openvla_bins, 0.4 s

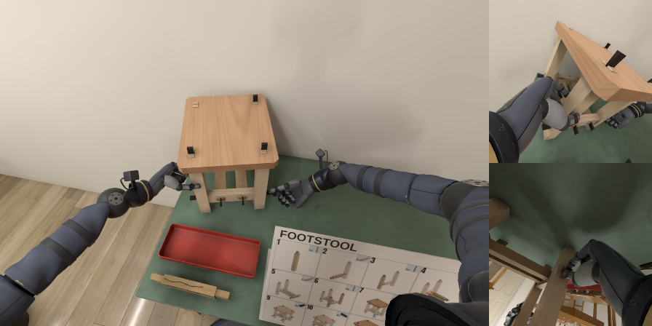R 94 99 779, -100 7 -1, 4 65 76, 0, tips 15 40 124, 16 54 125, 7 45 64, -10 42 57, -21 42 52. L -143 50 687, 90 22 37, 7 77 -63, 17, tips 16 -26 124, 16 -70 125, 6 -45 63, -10 -43 56, -22 -42 51. Base. Head -11 51. Camera 746, 0 -63 -77

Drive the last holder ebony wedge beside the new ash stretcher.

123 128 128 128 128 128 0 128 128 128 128 128 128 128 128 128 128 129 127 128 128 128 128 128 128 128 128 128 5 129 129 128 128 128 128 128 128 128 128 128 128 128 128 128 128 128 128 128 128
